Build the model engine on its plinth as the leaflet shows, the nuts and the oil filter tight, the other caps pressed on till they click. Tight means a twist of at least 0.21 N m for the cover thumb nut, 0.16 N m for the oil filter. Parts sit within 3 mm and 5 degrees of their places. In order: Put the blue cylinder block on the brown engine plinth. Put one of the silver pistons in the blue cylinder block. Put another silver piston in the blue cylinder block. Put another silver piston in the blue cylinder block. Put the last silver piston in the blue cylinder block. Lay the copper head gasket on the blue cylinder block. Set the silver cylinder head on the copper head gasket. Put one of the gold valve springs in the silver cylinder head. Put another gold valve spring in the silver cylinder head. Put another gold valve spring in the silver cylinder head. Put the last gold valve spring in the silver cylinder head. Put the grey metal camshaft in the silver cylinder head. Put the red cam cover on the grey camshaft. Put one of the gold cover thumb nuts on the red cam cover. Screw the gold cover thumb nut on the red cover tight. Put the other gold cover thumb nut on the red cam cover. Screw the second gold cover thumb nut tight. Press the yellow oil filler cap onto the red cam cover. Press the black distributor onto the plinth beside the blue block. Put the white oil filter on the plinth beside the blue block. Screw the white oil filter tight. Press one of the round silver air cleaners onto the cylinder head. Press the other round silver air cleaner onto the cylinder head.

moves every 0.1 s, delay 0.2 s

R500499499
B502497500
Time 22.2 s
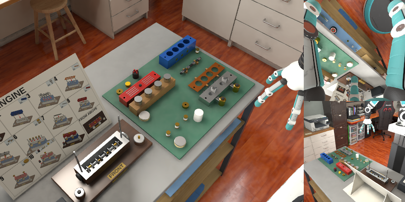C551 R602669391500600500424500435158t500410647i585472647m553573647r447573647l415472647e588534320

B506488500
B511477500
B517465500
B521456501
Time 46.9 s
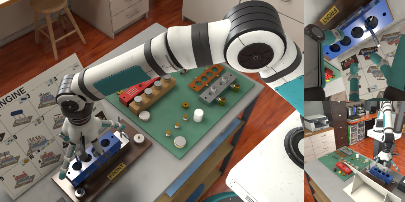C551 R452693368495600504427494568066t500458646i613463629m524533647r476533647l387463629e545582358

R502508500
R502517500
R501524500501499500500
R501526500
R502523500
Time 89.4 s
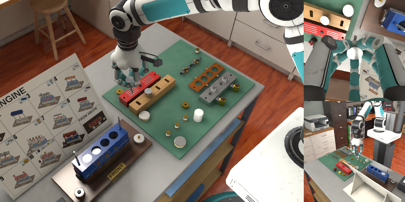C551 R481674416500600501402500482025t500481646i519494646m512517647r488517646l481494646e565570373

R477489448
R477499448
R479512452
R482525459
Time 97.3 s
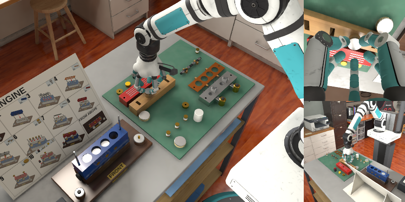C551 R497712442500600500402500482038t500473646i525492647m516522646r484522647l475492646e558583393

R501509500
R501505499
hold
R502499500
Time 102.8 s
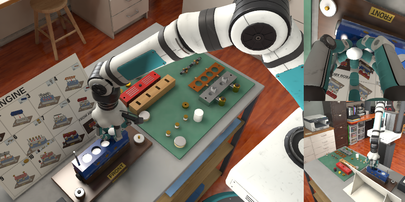C551 R469704386500600500402500479025t500480646i519494647m513517646r488517647l481494646e549580366

hold
hold
hold
Rt500504498i493503497m496495498r504494497l507502497
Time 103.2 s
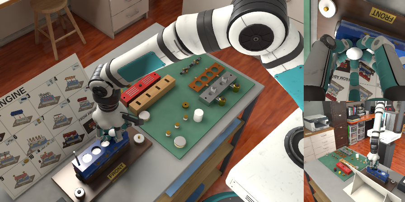C551 R469705386499600500402500479025t500480646i519494647m513517646r488517647l481494646e549580367

Rt500499500i499500500m500499500r500499500l501500500
Ri501500500m500501500r500501500l499500500
Rr500501500
Rt500500499i501500499m500501499r500501499l499500499
Rt500499499m501501499
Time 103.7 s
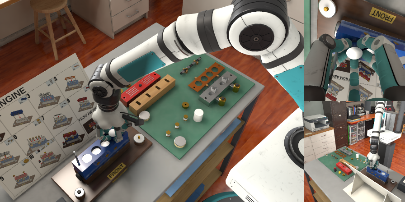C551 R469705386499600500402500479028t500478646i521493647m513518647r487518647l479493647e549580367

Rt500496500i503499500m502502500r498503500l497499500
Rt500497500m502502500r498502500
Rt500498501i503499500m501501500r498502500
Rm500501500
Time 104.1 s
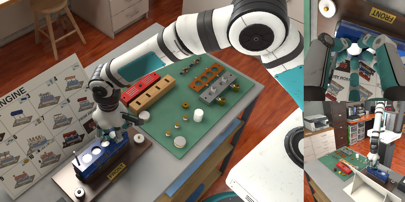C551 R469705386499600500402500479032t500476646i523493647m515520646r486520647l478493646e549580367

R501495499t500499501l499500500
R501487499
R501476500
R502465500
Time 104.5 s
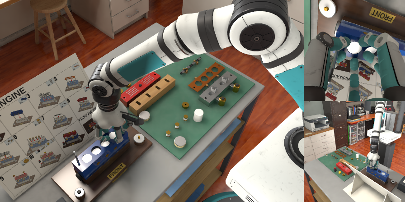C551 R469702386500600500402500479035t500474647i525492647m515521646r485521647l476492646e550579366

R502459500
R502459500
R501465500
R501475500
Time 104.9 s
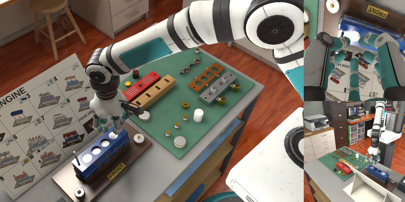C551 R469687386499600500402499479035t500474647i525492647m515521646r485521647l476492647e556574365

R501486500499500499500
R501494500
R501498500500500500500
hold
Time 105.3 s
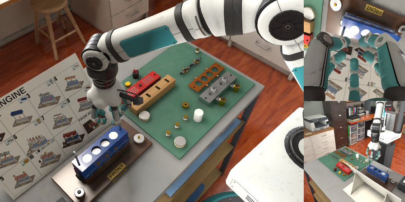C551 R469680386500600500402500479035t500474647i525492647m515521646r485521647l476492647e558572364

hold
Rt500496501i504498502m502503501r498503501l495498502
Rt500481505i523492506m511515505r489515505l477492506
Rt500461505i551483503m524533505r476533505l441481500
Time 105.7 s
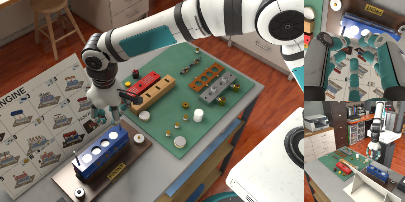C551 R469680386500600500402500479037t500473647i526492647m515521646r484522647l475492647e558572364

Rt500449500i567478490m530540501r469542500l424476485
Rt500456495i556482483m527537496r474537495l439480478
Ri534489484m517523494
Ri514495491l488496490
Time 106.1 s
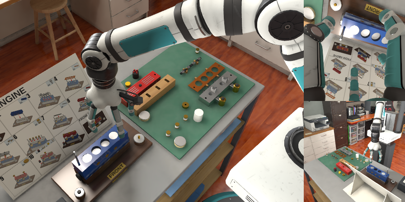C551 R469680386500600500402500479150t500415649i597469641m548566650r451567649l396466637e558572364

Ri512496490l493498494
Rr499501499l494498494
R503497501500502500500t500504500m498498500r501497500l496499496
R506494504500505500500t500508500m496494500r504494500
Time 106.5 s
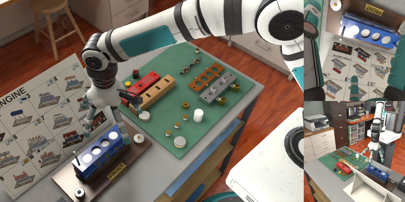C551 R469680386500600500402500479158t500410647i610464632m553573646r448573647l389464631e558572364

R509492508500510500500t500511500m494492500r505493500
R513492512500515500500t500510499m494492499r506492499
R517494516500520500500t500508499m494492499r506492499
R520496519500524500500t500506500m494492500r506492500
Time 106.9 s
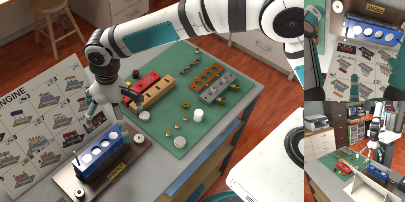C551 R473678390500600500400500497138t500423647i612463629m546563646r455563647l390465632e561570365

R522497521500526500500t500505500m494492500r506492500
R522498521500527500500t500506500m494491500r506491500
R522499521500527500500t500507500m493491500r507491500
R522499521500527500500t500507500m493491500r507491500
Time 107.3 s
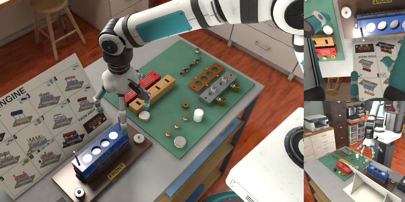C551 R481677398500600500405500531119t500430647i612463629m539554646r461554647l390465632e567568367

R522499521500527500500t500508500m493491500r507491500
R522501522501527500500t500508500m493491500r507491500
R521501522501526500500t500508500m493491500r507491500
R522501521500526499500t500508500m493490497r507490497
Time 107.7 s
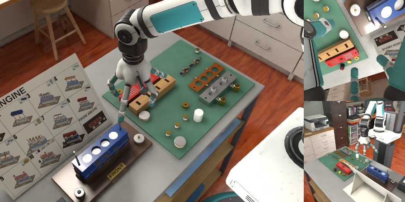C551 R489677407499600500425499567094t500440647i612463629m531543646r469543647l390465632e571566369

R522501521500527500500t500509500m493490493r507490492
R522502521500527500500t500510500m494491490r506491489
R522502521500527500500t500510498m495492490r506492490
R522503521500527500500t500511493m495492493r505492493
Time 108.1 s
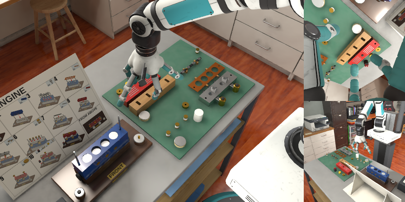C551 R499678417500600500462500593063t500453647i612463629m521529638r479529637l390465632e575565371

R522503521500527500500t500511490m494492497r506492497
R522503521500526500500t500510489m494492499r505492499
R522503521501526500500t500510493m496495500r503496500
R522504521501527499500t500509496m498497499r502497499
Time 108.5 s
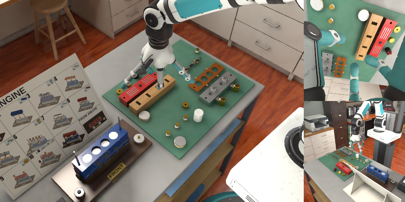C551 R507680426499600500497500600041t500466636i612463629m515521633r485521633l390465632e578564374

R521504521500527500500t500508499r501499500
R521504521500527500500t500506500
R522505521500527500500t500494501m499499499r501499499l497499497
R522506521500526500500t500502500m499500500r500499500l496499496
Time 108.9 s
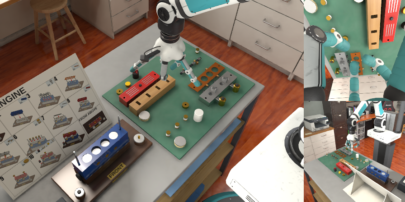C551 R517682436500600500542500591029t500476633i612463629m513518632r487518633l390465632e580564377

R522506521501526500500t500503499
R522506521501527500500
R522506521500527500500l496498496
R521506521500527500500m501500500
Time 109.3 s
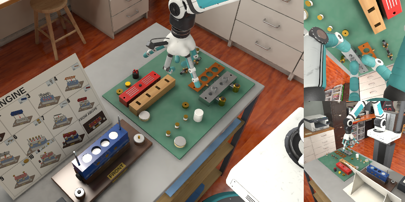C551 R526685445500600500575500567028t500477633i612463629m512518632r487517633l390465632e582565381

R521507522500526500500r500501500l497499497
R522508522500526500500l499500499
R522509521501527500500
R521510520501527500500
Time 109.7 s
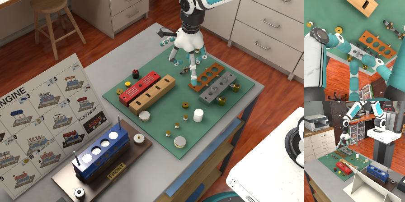C551 R535689455499600500595501532028t500478632i612463629m513518632r487518633l388464630e583567386

R521510520500527500500
R521511521500527500500l498499498
R522513521500526499500
R522514521501526499500
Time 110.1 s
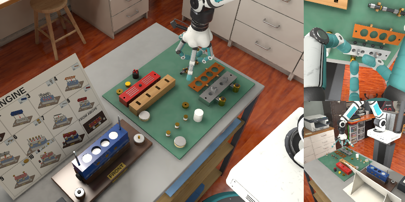C551 R543693463499600500600501496029t500478632i612463629m513518632r487518633l388464631e584569393

R521516521501527500500l500500499
R521517521501527500500
R520521520500525500500l499500499
R518524518500523500500l498499498
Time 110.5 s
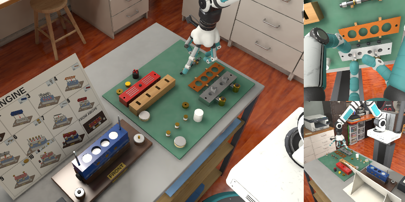C551 R553702473500600500588500453029t500478632i612463629m513518632r487518633l390464632e585574400

R515526514501519500500
R511525510501512500500l497499497
R507520505501507500500
R504515502501504500500
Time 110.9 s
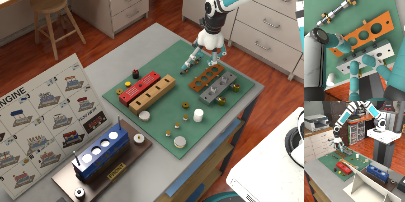C551 R558713479500600500574500433029t500478632i612463629m513518632r487518633l389464631e586580409

R502509500500502500500
hold
hold
hold
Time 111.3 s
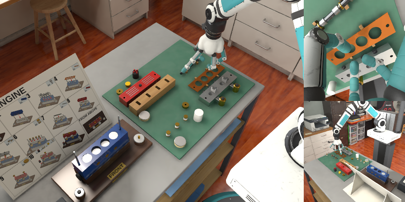C551 R559717480500600500572500431029t500478632i612463629m513518632r487518633l389464631e585583411

R500499499
hold
R499499499
hold
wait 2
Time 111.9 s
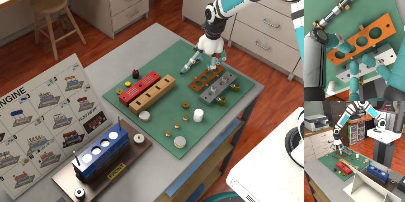C551 R558716479500600500572500431029t500478632i612463629m513518632r487518633l389464631e585583411

R500507497
R499516495
R499522495
R500524496
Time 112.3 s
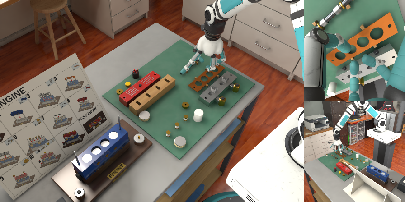C551 R558720479500600500572500431029t500478632i612463629m513518632r487518633l389464631e584584412

R500521497
R500517498
R501512499
R501509499
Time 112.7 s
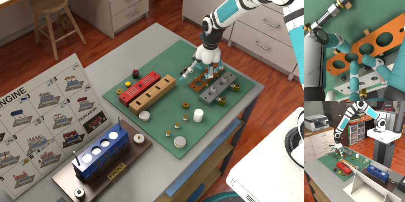C551 R558730477500600500572500431029t500478632i612463629m513518632r487518633l389464631e582589416

R501505500
hold
hold
Rt500502500m499499500r501498500
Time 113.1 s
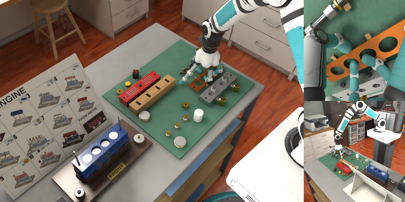C551 R558732478500600500572500431029t500478632i612463629m513518632r487518633l389464631e582591417

Rt500505500m497496500r503496500
Rt500508500m495493500r505493500
Rt500510500m494492500r503496500
Rt500505500m497496500r503496500
Rt500500499m499500499
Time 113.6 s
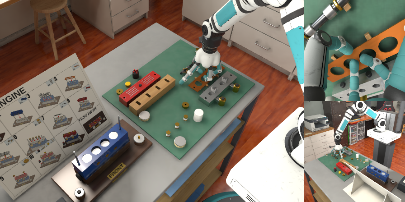C551 R558732478500600500572500431015t500485633i612463629m509512633r490513633l389464631e582590417

Rt500502497i499500501m498498497r502497497l499500499
Rt500503497i497501503m497497497r503497497l501500501
Ri495502504l503501503
Ri494502505r502498498l505501504
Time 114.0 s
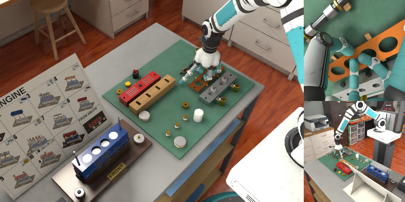C551 R558732478500600500572500431014t500485632i611464631m509512633r491512633l390464632e582590417

Ri494502505l505502504
Ri494502504
Ri494502504l504502503
R500498499i494502504l505501503
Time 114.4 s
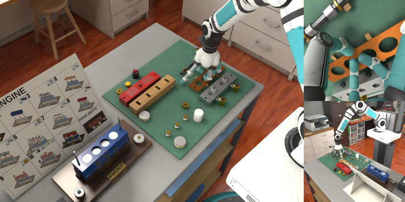C551 R558732478500600500572500431014t500485632i603466637m509512633r491512633l396466636e582590417

R500489498
R499477497500498500500i496501503l505501503
R494464492500492501500i496501503l505502503
R486456484500486500500
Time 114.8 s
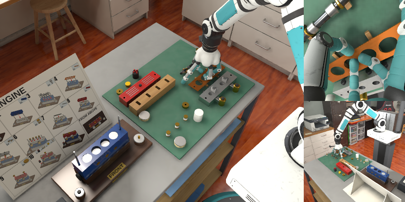C551 R557726477500600500574500433014t500485632i598468640m509512633r491512633l401468640e583587415

R477455474500478500500
R470459465500471500500i500501500
R465464460500466500500i502500499l499500499
R463469458500464500500i503499498r503498498l498499499
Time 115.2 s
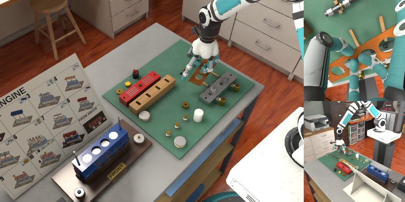C551 R546707465500600501593501464014t500486632i596469642m509512633r491512633l404469642e582576401

R462474457499463500500l497499498
R462477457499462500500
R462480457499462500500i501500499
R462482456499462500500
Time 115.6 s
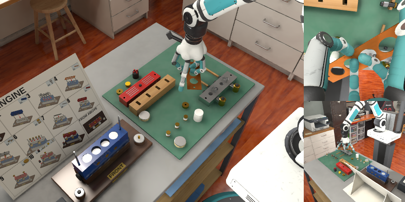C551 R531698449500600501599500512014t500486632i598468640m509512633r491512633l402468640e580568388

R462484457500462500500
R462485457500462500500
R462486457499462500500
R462488457499463500500
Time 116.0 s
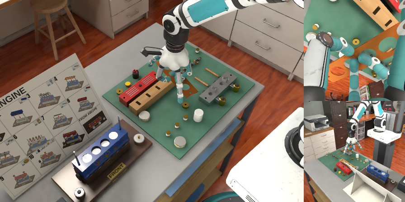C551 R512690428500600501572499569014t500486632i599468640m509512633r491512633l402468640e577566378

R462489457499463501500
R462490457499462501500
R462492457499462500500
R462493458500463500500
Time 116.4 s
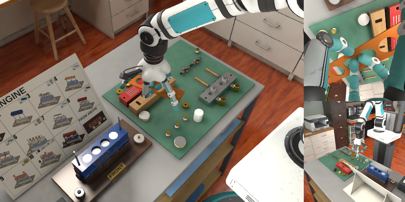C551 R495686409500600501524499597014t500486632i599468640m509512633r491512633l402468640e572566371

R462493458500463500500
R463494457499463500500
R463496457499463501500
R464498458499463501500
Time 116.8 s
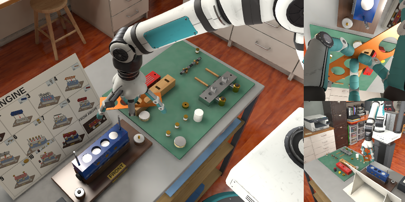C551 R478683390500600501468499595014t500486632i599468640m509512633r491512633l402468640e564569366

R467500462500466500500
R473503468500472500500i501499500m498496497l499500500
R481506478499481501500
R489506487499488501500
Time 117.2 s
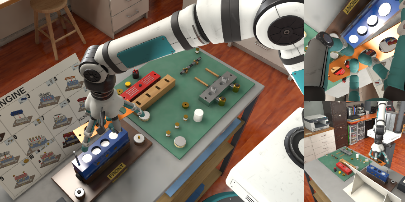C551 R465684376501600501432500573014t500486632i599468640m509512633r491512633l401468640e555574361

R496503494t500503498
Ri499501501m497497497l502500501
R502499500500500501500
Rl503501502
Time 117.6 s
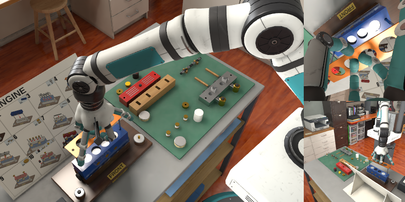C551 R462686372500600500424500565013t500485632i600467640m509512633r491512633l401468640e552576360

hold
hold
R502499500500500500500
hold
R503499500
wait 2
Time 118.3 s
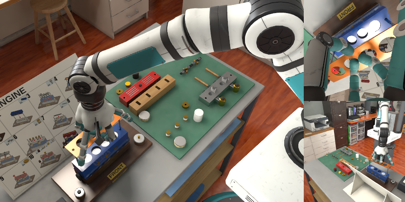C551 R462686373500600500424499565013t500485632i599468640m509512633r491512633l404469642e552576360

R502498500
hold
R502499500500501500500
R502502500499502499500
R502503499499503498500
R502504499
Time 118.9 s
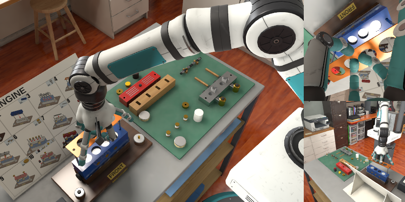C551 R463687373500600500425500566013t500485632i599468640m509512633r491512633l404469642e552576360

R502504499
R502503499
R502503500
R502503500
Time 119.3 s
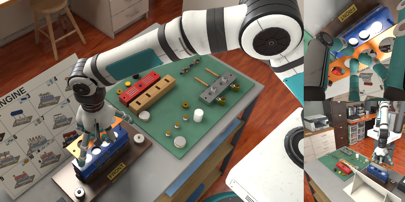C551 R463689372502600499426502567013t500485632i599468640m509512633r491512633l404469642e551577360

R501504500
R501503500
R502502500
R502501500
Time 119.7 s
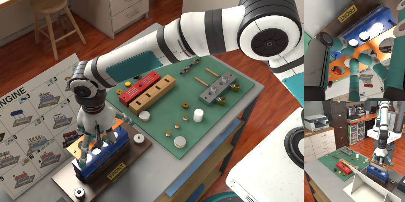C551 R463691372502600499426502567013t500485632i599468640m509512633r491512633l404469642e550578360

hold
hold
hold
R502508500
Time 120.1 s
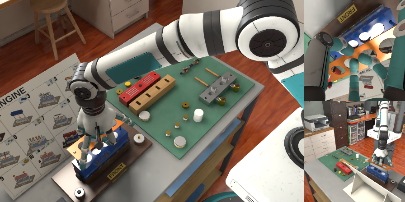C551 R463692372502600499426502567013t500486632i599468640m509512633r491512633l404469642e550578360

R502518500
R502523500
R502522500
R501519500i500500499
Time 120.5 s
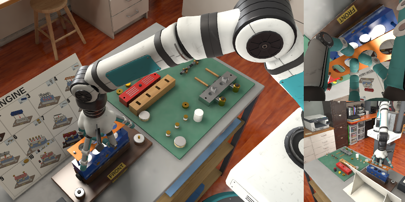C551 R463698372502600499426502567014t500486632i599468640m509512633r491512633l404469642e548580361

R502516500t500503499i501499499l499500499
R501512500i500500499
R502509500i498500501
R501508500i497501502l501500500
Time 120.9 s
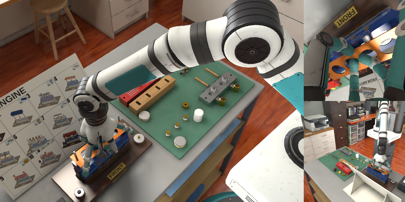C551 R463706372502600499426502567013t500486633i599468640m509512633r491512633l403469641e544583361

R501507500i497501502
Rt500503498l501500501
hold
hold
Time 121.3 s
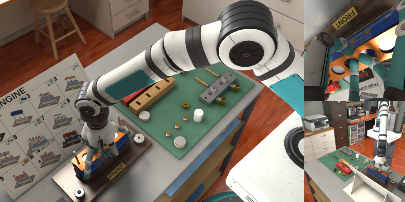C551 R463709372502600499426502567013t500486633i596469642m510512633r491512633l404469641e543585361

R502499500
Rt500502498m498497497r502498498
Rt500501499m499499499r501499499
Rt500499500m500501500r500501500
Rr499501500
